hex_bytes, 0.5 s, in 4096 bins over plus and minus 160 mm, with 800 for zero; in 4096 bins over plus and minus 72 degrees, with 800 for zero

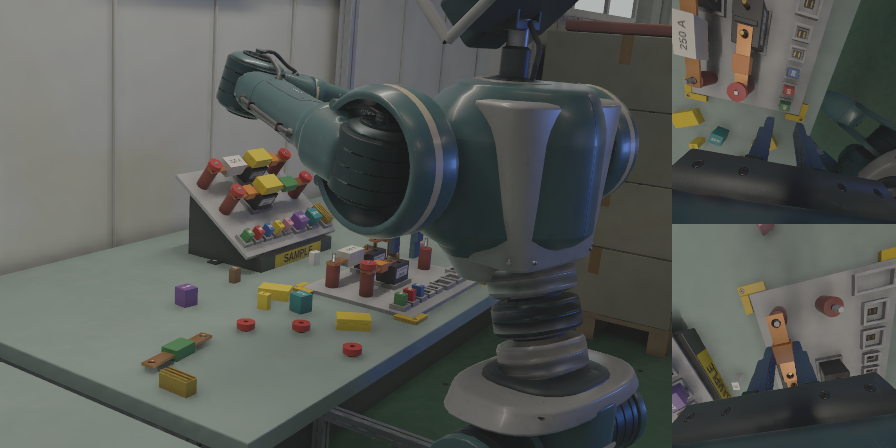R 127 404 1600, 0 100 0, 84 0 -54, 24. L 140 363 1340, 0 100 0, 84 0 -54, 28. Base. Camera 480, 2 24 97, 100 -7 0

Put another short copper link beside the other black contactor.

7FF7FE88E800800800FFF800800800800800800BF4800800800
